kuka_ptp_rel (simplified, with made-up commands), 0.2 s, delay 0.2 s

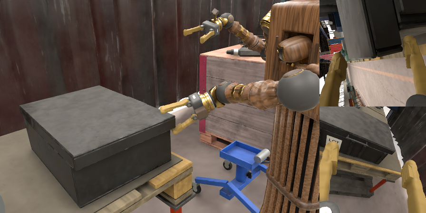R joints 139 139 73 139 99 53 -30, 332 -427 403, 92 31 -25, 37 -90 22, 100. L joints 74 12 75 97 1 77 27, 564 -32 183, 91 -13 -40, -42 -21 -88, 91. Torso joints 448. Camera 772 755 554, -20 -91 -37, -97 23 -5

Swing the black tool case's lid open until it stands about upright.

R: PTP_REL {A1 0.00, A2 -0.05, A3 -0.05, A4 0.00, A5 -0.06, A6 -0.04, A7 0.05}
L: PTP_REL {A1 4.16, A2 0.71, A3 1.78, A4 2.39, A5 3.51, A6 1.68, A7 -2.30}
L: GRIP(89.9)
